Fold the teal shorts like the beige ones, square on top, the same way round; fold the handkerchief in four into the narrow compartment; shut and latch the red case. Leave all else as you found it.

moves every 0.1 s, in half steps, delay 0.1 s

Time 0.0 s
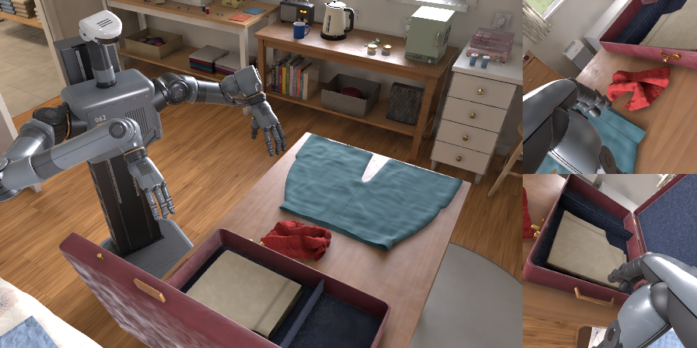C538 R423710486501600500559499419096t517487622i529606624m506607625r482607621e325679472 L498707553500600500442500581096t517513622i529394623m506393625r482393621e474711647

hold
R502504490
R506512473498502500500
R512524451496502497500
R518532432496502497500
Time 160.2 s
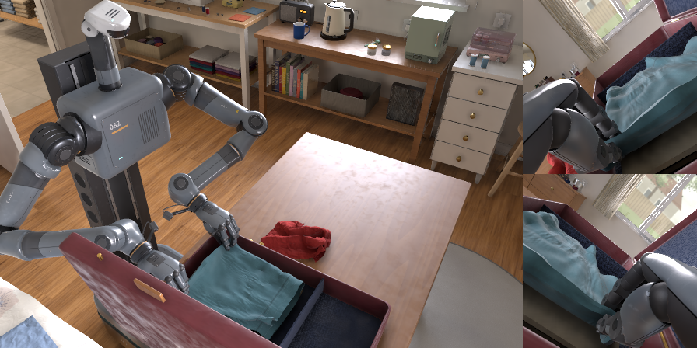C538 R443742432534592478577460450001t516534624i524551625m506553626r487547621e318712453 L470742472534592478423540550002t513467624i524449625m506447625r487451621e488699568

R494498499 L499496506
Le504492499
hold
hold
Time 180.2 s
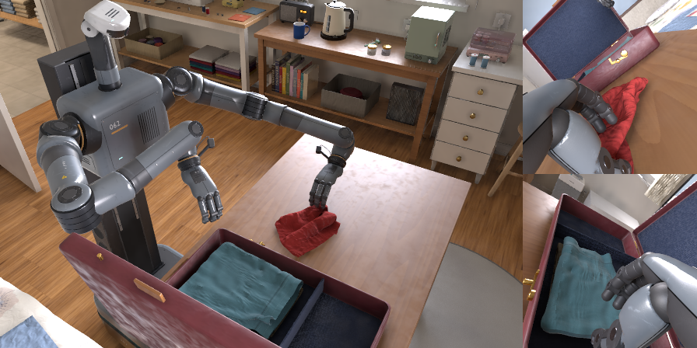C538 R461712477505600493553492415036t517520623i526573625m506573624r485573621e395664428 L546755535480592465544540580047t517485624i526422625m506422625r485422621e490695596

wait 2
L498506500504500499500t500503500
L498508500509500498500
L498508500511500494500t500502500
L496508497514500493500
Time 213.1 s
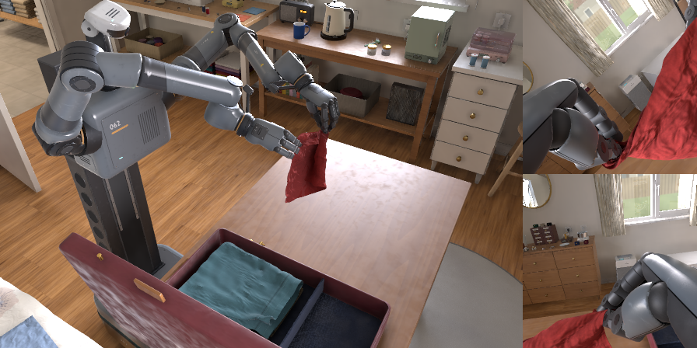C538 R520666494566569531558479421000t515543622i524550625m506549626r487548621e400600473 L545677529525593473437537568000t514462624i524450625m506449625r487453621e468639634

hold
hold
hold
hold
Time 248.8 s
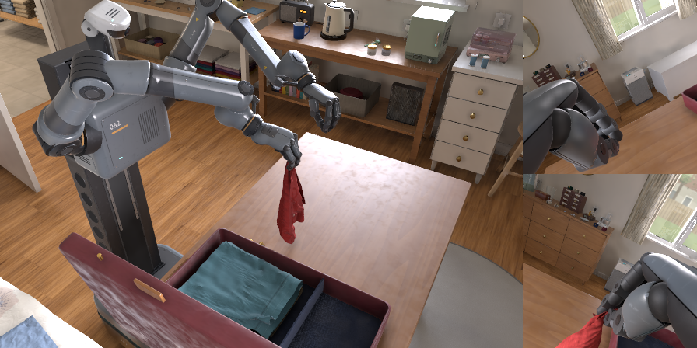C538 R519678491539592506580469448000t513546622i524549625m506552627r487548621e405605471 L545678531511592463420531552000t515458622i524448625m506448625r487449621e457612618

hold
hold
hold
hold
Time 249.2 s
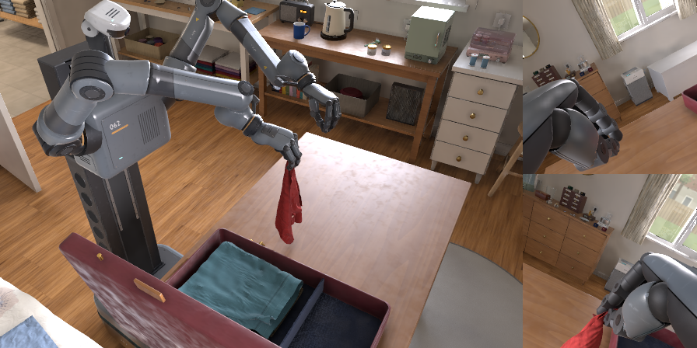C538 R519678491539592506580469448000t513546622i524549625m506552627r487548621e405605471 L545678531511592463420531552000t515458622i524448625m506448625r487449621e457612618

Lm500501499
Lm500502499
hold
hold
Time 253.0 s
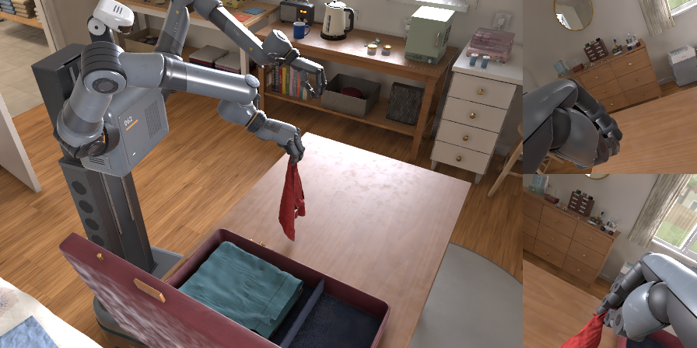C538 R521678497539592507582469452000t513546622i524549625m506552627r487548621e414599469 L542678587522592468408530524000t515458622i524448624m506448625r487449621e430611640

R482500456500510502500 L501500496 B500500521
R485500454500510502500 L501500496 B500500521
R484500458500508500500 L501498494 B500500520
R486500460498508500500 L501498494 B500500518
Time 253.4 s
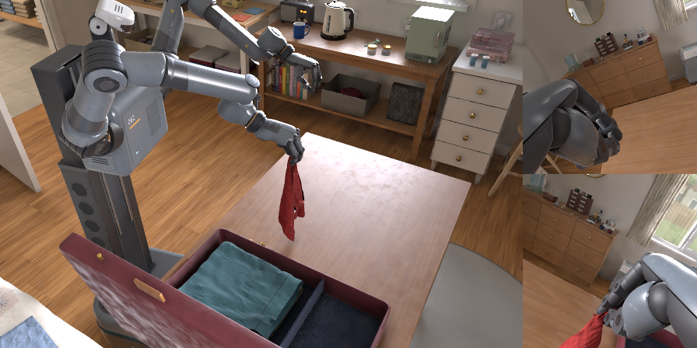C538 R521678497538592507582470451000t513546622i524549625m506552627r487548621e415598467 L539678597524592470406530518000t515458622i524448624m506448625r487449621e424611643

R485500462498508500500 L501500494500502500500 B500500517
R485500464500506500500 L501500494 B500500515
R486500467500506500500e484496489 L502500492 B500500514
R488500469500506502500e485496493 L502498490 B500500512
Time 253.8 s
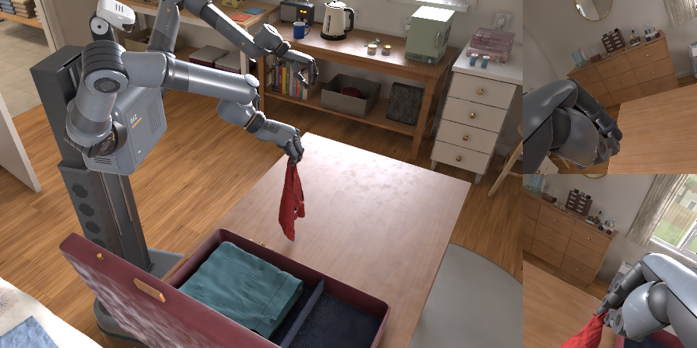C538 R521678496539592507581469451000t513546622i524549625m506552627r487548621e415598466 L537678603525592471406530514000t515458622i524448624m506448625r487449621e421611645

R489500471500506502500 L502500492500502500500 B500500511
R491500476500506500500 L504500493 B500500509
R492500480 L504500491500502500500 B500500506
R493500482500502500500 L504500489 B500500504
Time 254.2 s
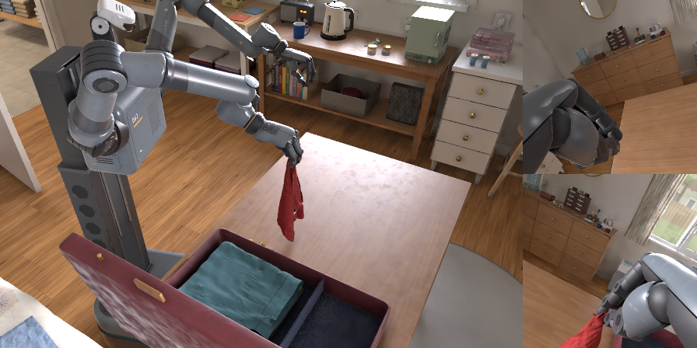C538 R520678495539592506581469450000t513546622i524549625m506552627r487548621e415597465 L536677606526592471405530512000t515458622i524448624m506448625r487449621e419611645

R495500485500502500500 L502500488500502500500
R496500489500502500500 L502498490
R497500493500502500500 L504498493500502500500
R499498496 L503500495
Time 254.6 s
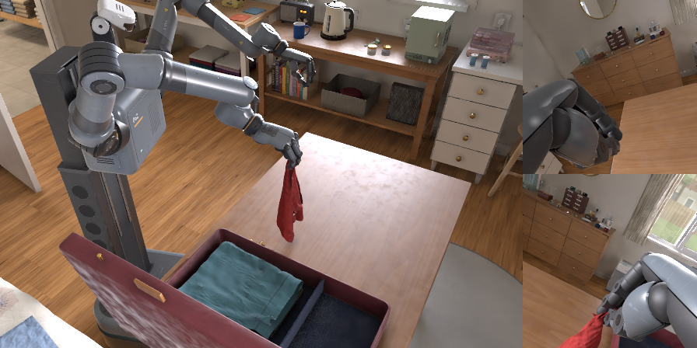C538 R519678492539592506580469449000t513546622i524549625m506552627r487548621e414598464 L536677605526592471406530512000t515458622i524448624m506448625r487449621e420611645

R499500496 L501500496
R498500498
hold
L500500500
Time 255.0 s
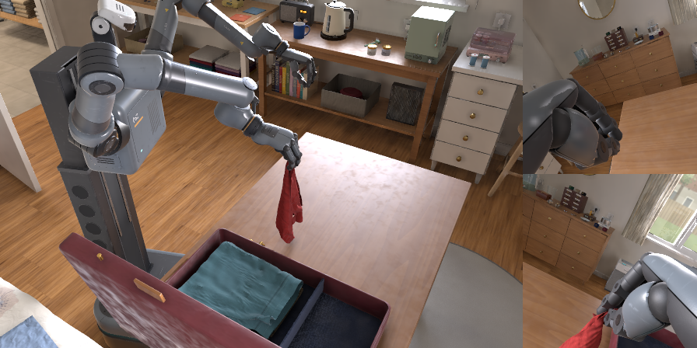C538 R519678492539592506580469449000t513546622i524549625m506552627r487548621e414598463 L537677604525592471406530513000t515458622i524448624m506448625r487449621e420611645

Lt500499499
Li500501500
hold
R500498500
R503492505502496498500e499506485
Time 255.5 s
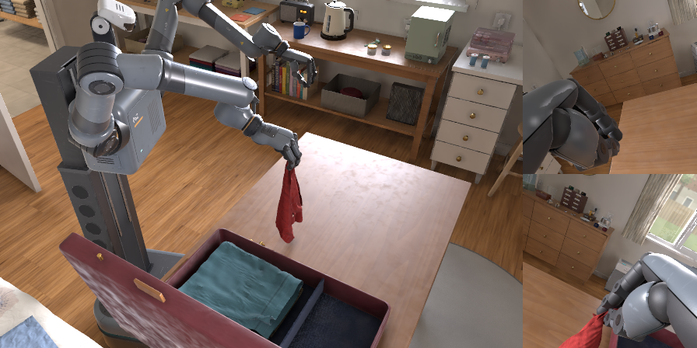C538 R519678492539592506580469449000t513546622i524549625m506552627r487548621e414598463 L537678604525592471406530513000t515458622i524448625m506448625r487449621e421611645

R507484507507494497500e498514471
R510478510511492498500e496520460
R512476511511490496500e497526456
R514474513511488496500e497528456 Li500502499
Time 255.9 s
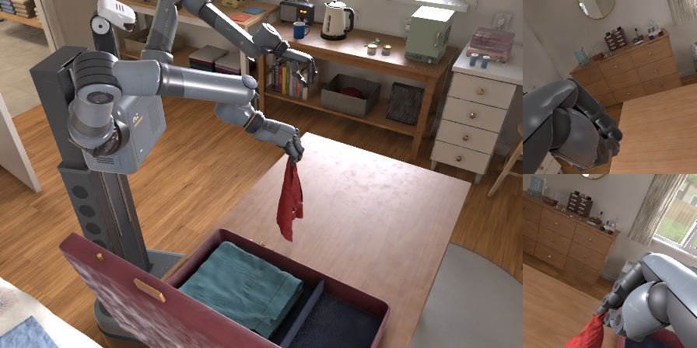C538 R521674494540591514582471452000t513546622i524549624m506552627r487548621e413602456 L537678604525592471406530513000t515458622i524448625m506448625r487449621e421611645

R514472513513488496500e498530459 Lt500498500
R514472513513488496500e500530461
R514474513513488495500e501530465 Li500501500
R514472513513488495500e502528472
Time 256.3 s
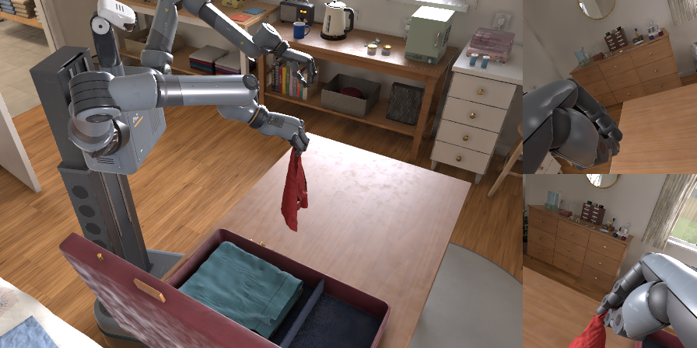C538 R524668498541587526586473457000t513545622i524549624m506552627r487548621e413608448 L537678604525592471406530513000t515458622i524448625m506448625r487449621e421611645

R514474513511488496500
R514474513513488496500
R513474515513488495500
R513474515513488495500
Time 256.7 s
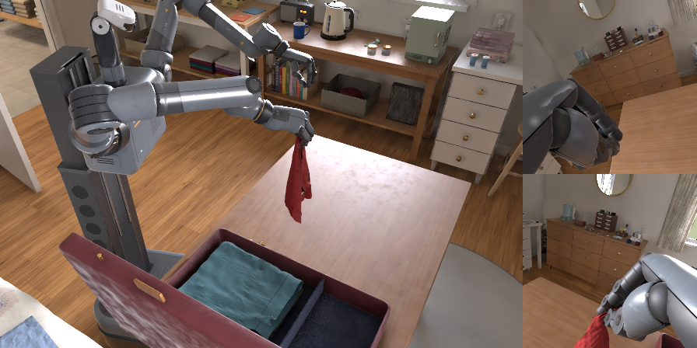C538 R527662501541583537589473462000t513545622i524549624m506552627r487548621e413612444 L537678604525592471406530513000t515458622i524448625m506448625r487449621e421611645

R513474515513488496500 Li500502499
R514474513513490496500
R514474513511490496500
R514474513511488496500
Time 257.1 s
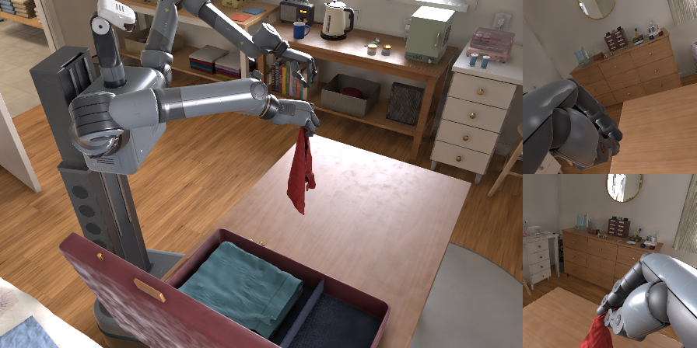C538 R531656505540579547591474467000t513545622i524549624m506552627r487548621e415615442 L537678604525592471406530513000t515458622i524448624m506448625r487449621e421611645

R514476513511488496500
R512480511511492496500
R507488506507494497500
hold
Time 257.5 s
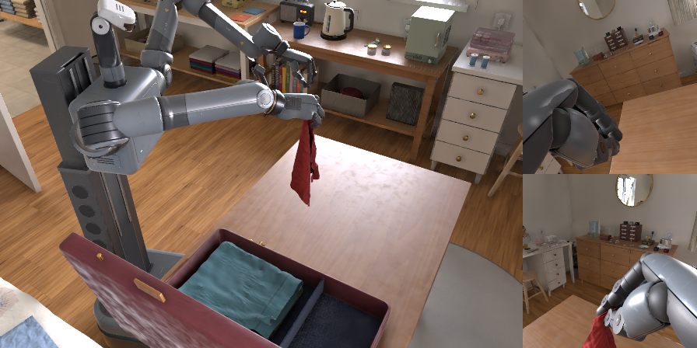C538 R533652507538574555592474471000t513545622i524548624m506552627r487548621e417618440 L537678604525592471406530513000t515458622i524448624m506448625r487449621e421611645

hold
R498500502502500500500
hold
hold
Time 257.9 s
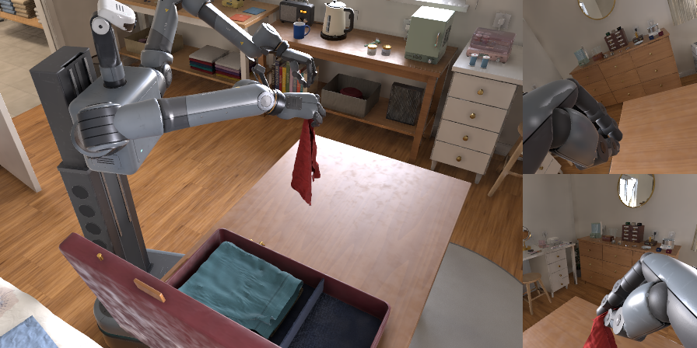C538 R533652507538574556592474471000t513545622i524548624m506552627r487548621e417619440 L537678604525592471406530513000t515458622i524448624m506448625r487449621e421611645

R500500500
hold
hold
hold
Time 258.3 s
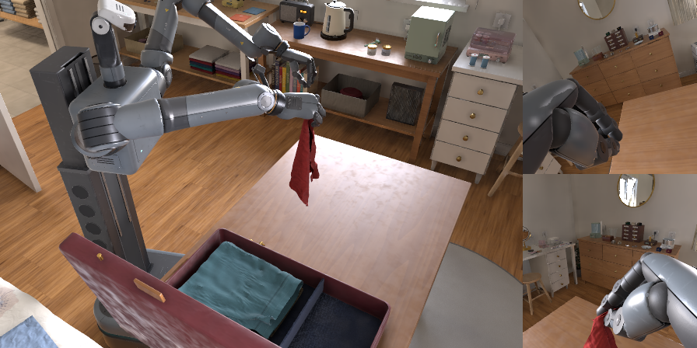C538 R533652507538574556592474471000t513545622i524548624m506552627r487548621e417619440 L537678604525592471406530513000t515458622i524448624m506448625r487449621e421611645

hold
hold
hold
hold
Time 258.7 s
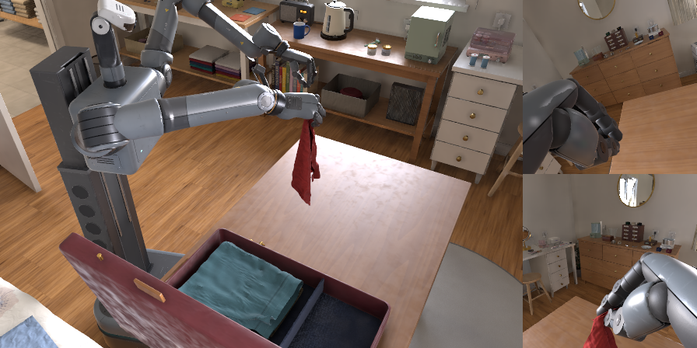C538 R533652507538574556592474471000t513545622i524548624m506552627r487548621e417619440 L537678604525592471406530513000t515458622i524448624m506448625r487449621e421611645

hold
hold
Lt501499499
hold
